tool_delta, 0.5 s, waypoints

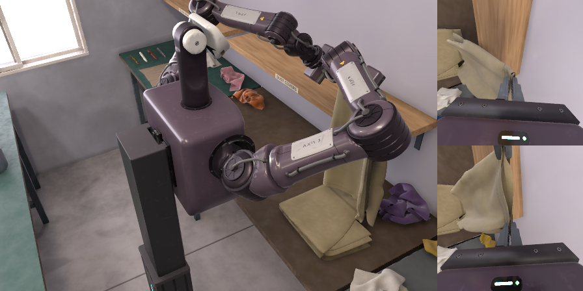R 416 647 1065, 55 68 49, 61 -73 31, 4. L 351 646 1195, 72 67 16, 61 -73 31, 6. Base. Camera 1176, -4 59 80, 100 7 0

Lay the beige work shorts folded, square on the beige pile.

R510409493512500502496 L507407489513500498501 B500500500
